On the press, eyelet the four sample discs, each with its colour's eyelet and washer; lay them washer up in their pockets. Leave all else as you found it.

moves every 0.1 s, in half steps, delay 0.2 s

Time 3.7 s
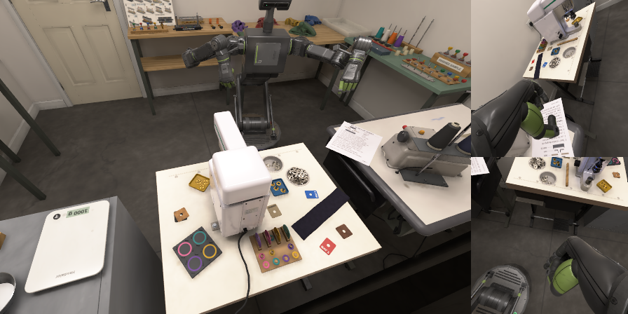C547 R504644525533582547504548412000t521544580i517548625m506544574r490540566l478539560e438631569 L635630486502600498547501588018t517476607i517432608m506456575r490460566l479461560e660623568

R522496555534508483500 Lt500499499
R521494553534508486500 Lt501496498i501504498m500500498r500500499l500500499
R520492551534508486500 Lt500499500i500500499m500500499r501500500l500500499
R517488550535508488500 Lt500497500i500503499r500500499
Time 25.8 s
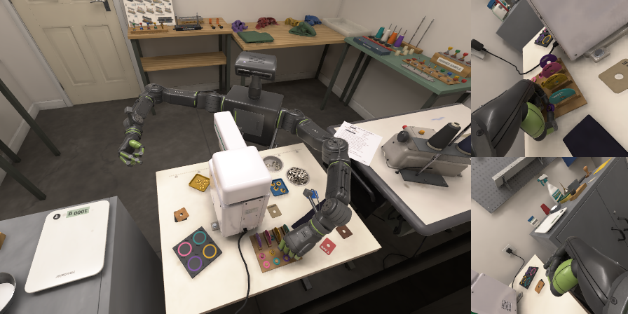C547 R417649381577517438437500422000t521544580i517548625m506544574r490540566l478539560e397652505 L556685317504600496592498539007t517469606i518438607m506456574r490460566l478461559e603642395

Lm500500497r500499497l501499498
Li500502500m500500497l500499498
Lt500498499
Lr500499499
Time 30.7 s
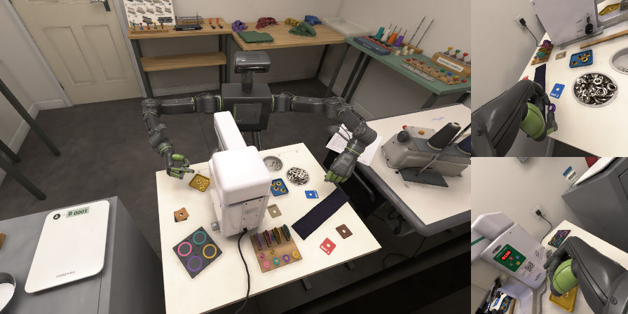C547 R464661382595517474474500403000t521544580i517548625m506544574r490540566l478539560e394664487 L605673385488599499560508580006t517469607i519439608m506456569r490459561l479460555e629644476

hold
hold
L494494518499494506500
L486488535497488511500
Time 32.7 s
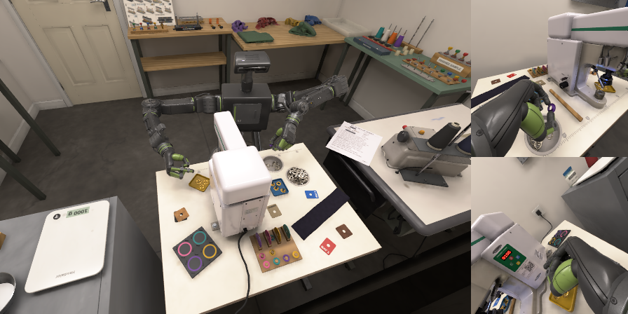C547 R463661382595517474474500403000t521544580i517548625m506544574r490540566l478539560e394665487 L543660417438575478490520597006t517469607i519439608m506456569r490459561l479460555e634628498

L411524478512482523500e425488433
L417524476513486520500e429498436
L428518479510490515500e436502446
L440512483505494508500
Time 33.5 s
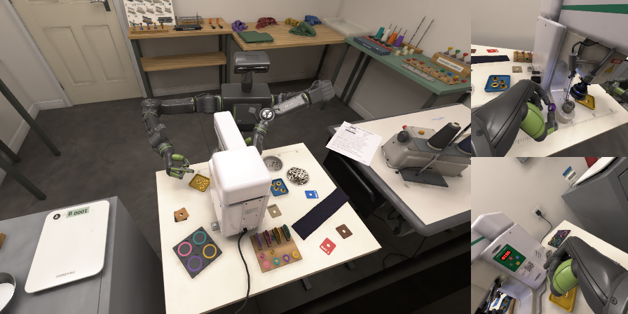C547 R463661382595517474474500403000t521544580i517548625m506544574r490540566l478539560e395664487 L509668409426563476471502596006t518469607i518439608m506456569r490459561l479460555e606623475

hold
hold
hold
L487500494
L473500486
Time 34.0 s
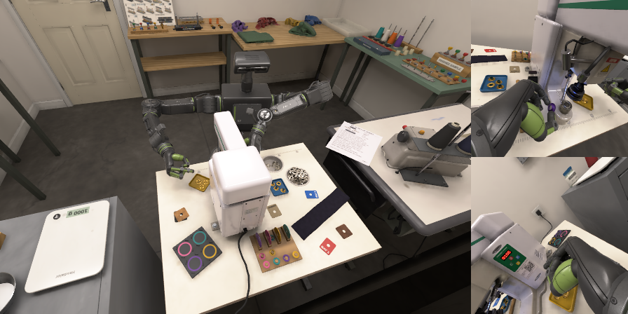C547 R463661382595517474474500403000t521544580i517548625m506544574r490540566l478539560e395664487 L508668408426563476471503596006t518469607i518439608m506456569r490459561l479460555e604623473

L464500480e457498484
L461498479
L465500482e465514477
L473504486e479526473
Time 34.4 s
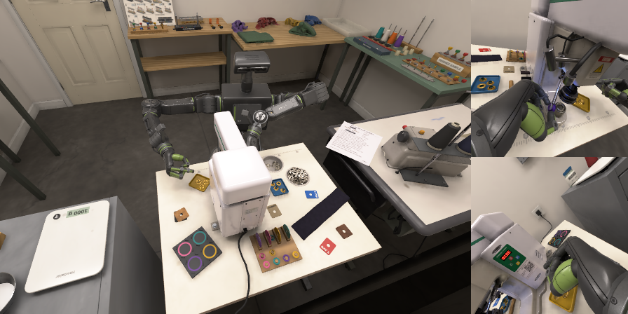C547 R463661382595517474474500403000t521544580i517548625m506544574r490540566l478539560e395664487 L501668405426563476471502596006t518469607i518439608m506456569r490459561l479460555e599623471

L483506492e486522478
L492506498
L497502499
hold
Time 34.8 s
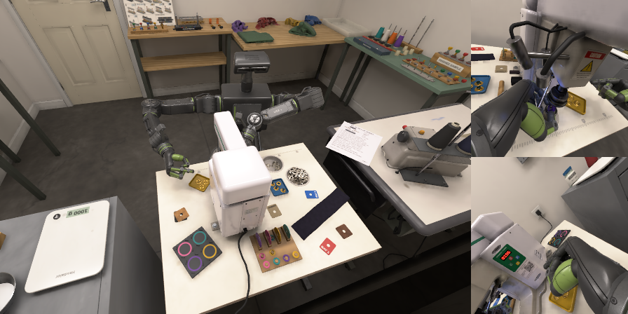C547 R463661382595517474474500403000t521544580i517548625m506544574r490540566l478539560e395664487 L496670402426563476471502596006t518469607i518439608m506456569r490459561l479460555e593627466

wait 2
Li500501499
Lt499500500i500501500
Lt500502500i500498500
Lt500505501i500495500
Lt500504500m500500501r500500501
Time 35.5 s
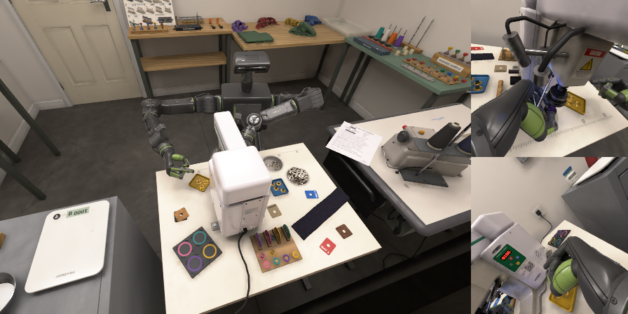C547 R463661382595517474474500403000t521544580i517548625m506544574r490540566l478539560e395664487 L495670402426563476471502596006t518469607i518439608m506456569r490459561l479460555e593627465

Li499496500m500500503r500500502l500500502
Lm500500504r500501503
Lm500500504r500501503
L507496503r500500502l500500502
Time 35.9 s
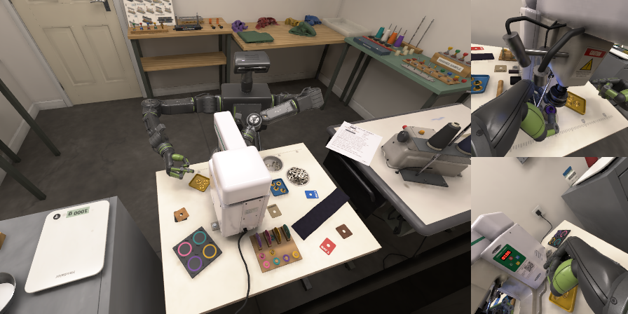C547 R463661382595517474474500403000t521544580i517548625m506544574r490540566l478539560e395664487 L495670402426563476471502596013t518473607i518434608m506456570r490459562l479460556e593627465

L513488506r500500502
L525484510m500500501
L543486516l500501501
L557490519e551494525
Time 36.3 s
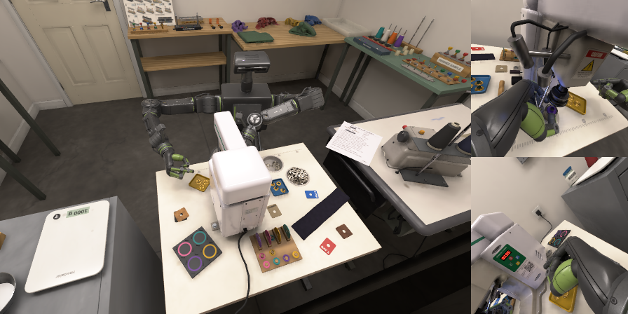C547 R463661382595517474474500403000t521544580i517548625m506544574r490540566l478539560e395664487 L497669402426563476471502596013t518473607i517433608m506456574r490459565l478460558e594627466

L565490521e556494529
L557492519l501500500e549496526
L540492515
L522494510
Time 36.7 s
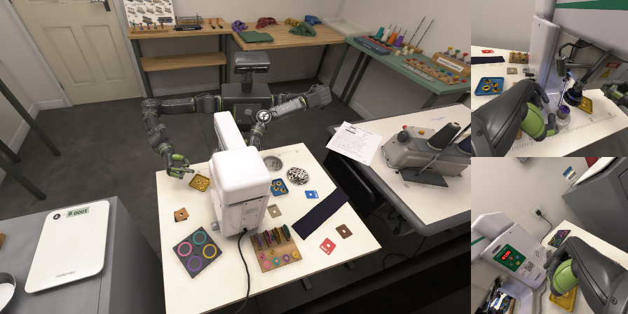C547 R463661382595517474474500403000t521544580i517548625m506544574r490540566l478539560e395664487 L508667406426563475470503596013t518473607i517433608m506456574r490460566l478461559e605626471

L510498505
R501498502
hold
hold
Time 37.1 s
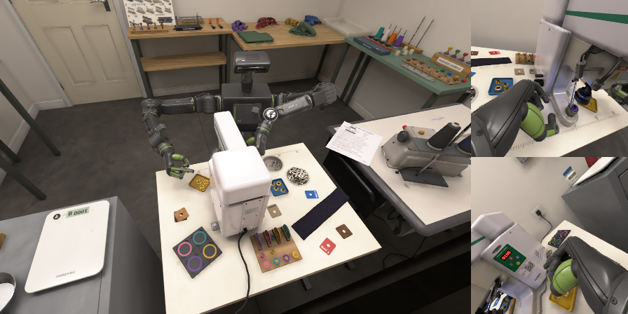C547 R463661382595517474474500403000t521544580i517548625m506544574r490540566l478539560e395664487 L513666408426563476471503596013t518473607i517433608m506456574r490460566l479461559e610626474

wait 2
Lt500502504i499496506
Lt500512513i497485515
Lt499527517i497471516
Lt498533512i499468508
Lt499525504i501479501
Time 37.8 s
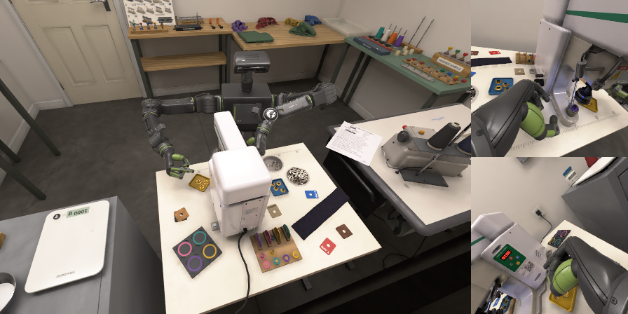C547 R463661382595517474474500403000t521544580i517548625m506544574r490540566l478539560e394664487 L513666408426563476471503596026t518480616i515422620m506456574r490460566l479461559e610626474

Lt498513499i501491499
Lt499505498
hold
L504498500t500493501i500505501
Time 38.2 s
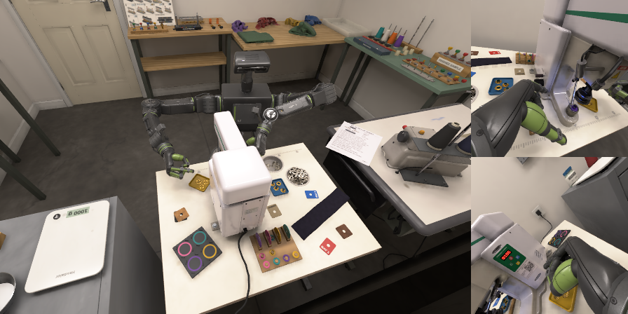C547 R463661382595517474474500403000t521544580i517548625m506544574r490540566l478539560e394664487 L513666408426563476471503596070t516510624i515395624m506456574r490460566l479461559e610626474

L521496496498504497500t500485501i500512501
L541496491496508490500t500486502i500512501
L564496486496514486500i500508499
L583496481496520482500t500497499i500509499e552508534
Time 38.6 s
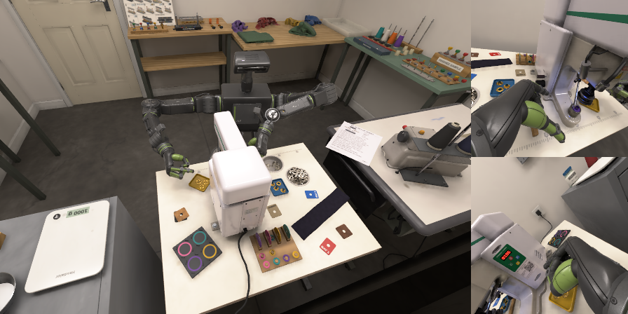C547 R463661382595517474474500403000t521544580i517548625m506544574r490540566l478539560e394664487 L516666407427564477473504596057t515503624i515405626m506456574r490460566l479461559e612626475

L597496477493524478500t500499498i500511500e556514536
L599494478491524478500t500494499i500512500
L599496478492524476500t500490499i500512500
L598496476492524476500t500489500i500512500
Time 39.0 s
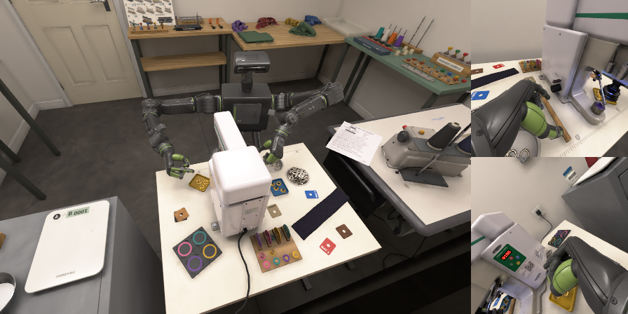C547 R463661382595517474474500403000t521544580i517548625m506544574r490540566l478539560e394664487 L535666403434574484488511599044t515495625i515418625m506456574r490460566l479461559e622628481

L597496477492524476500t500489500i500512500
L597498477491526475500t499490500i500511500
L597498477491526475500t500490500i500506500e525536506
L599496478492524476500t500490500i500503500e517526504
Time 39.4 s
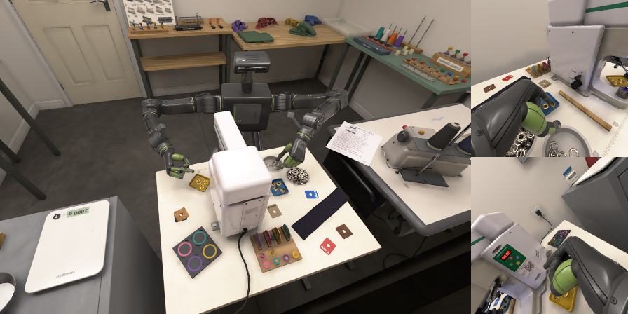C547 R463661382595517474474500403000t521544580i517548625m506544574r490540566l478539560e394665488 L557666398446583490507516598023t515482624i515433626m506456574r490460566l479461559e633638485

L597494477491524478500t500499500i500502500e512524500
L597496477490524476500t500498499i501506499m500500498r500500499l500500499e506520494
L598498476491524475500t500496500i500501500m499500500r499500500l500500501e499518487
L598496479492524476500t500496499i500502499m499500500l500501500e493508485
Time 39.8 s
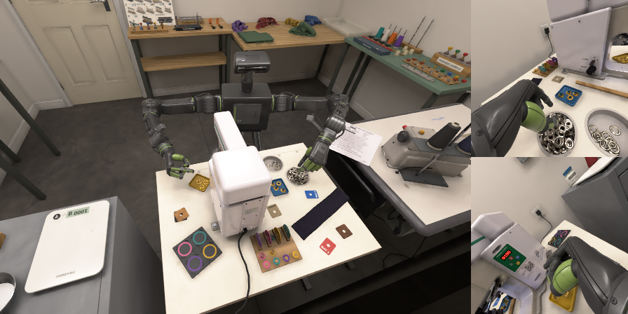C547 R463661382595517474474500403000t521544580i517548625m506544574r490540566l478539560e394665488 L579666394459591493528519594013t515474624i515438626m506456574r490460566l479461559e637645485

L598498479492524476500t500496499i500502499m500500498r500500498l500500498
L595496478491524475500t500499500i500499500m501500500r501500500l501500500
L592498478492522476500t500497500i500501500m500500499r500500499l500500499
L584496480492520479500t500498500m500500498r500500498l500499499
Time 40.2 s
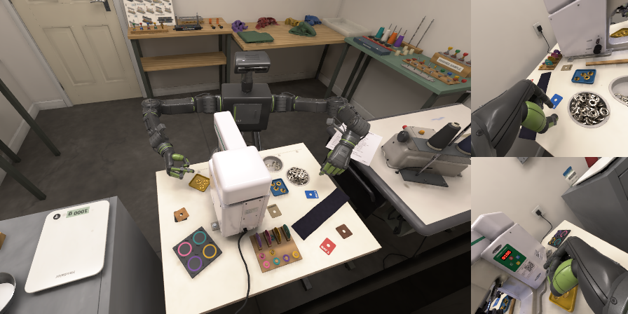C547 R463661382595517474474500403000t521544580i517548625m506544574r490540566l478539560e394665488 L601666389475597494547517587006t515470623i516442624m506456573r490460565l479461558e636648482

L564496486495514484500m500500497l500500498
L540498492497508488500t500500501i500496501m500500502r500500502l500500502
L520498497499504494500m500500502r500500502l500500502
L507496500499502498500m500500502r500500502l500500502
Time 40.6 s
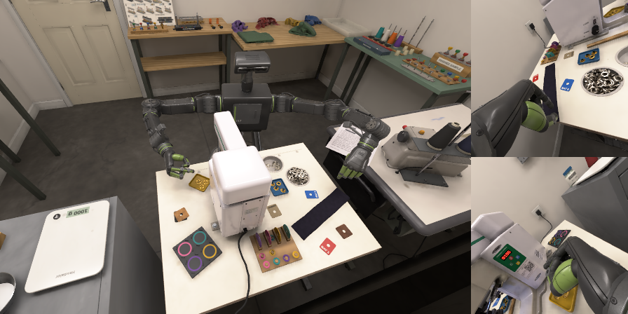C547 R464661382595517474474500403000t521544580i517548625m506544574r490540566l478539560e394665488 L617666385487599493559513579004t515468624i516442625m506456571r490460563l479461557e631648475

Li499499500m500500501r500500501
hold
hold
R501488502e500492500 L501490502e502488503
R501474502e500478500 L501476502e502474503
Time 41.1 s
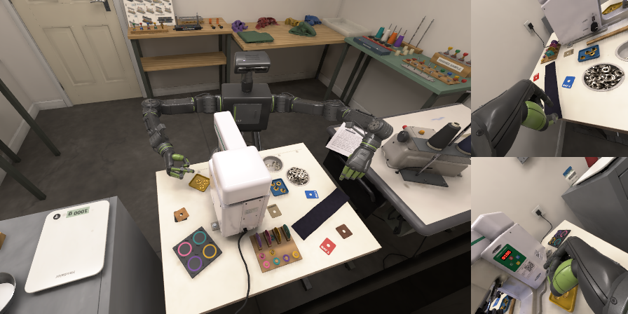C547 R464661382595517474474500403000t521544580i517548625m506544574r490540566l478539560e394665487 L619666385489599493561513578006t515469625i515438625m506456574r490460566l478461559e629648474

R499460503e500462500 L499460503e502460503
R499450503e500454500 L499450503e498454501
R501440502e502450499 L501440502e492450495
R501444502e502452499 L501444502e493452497
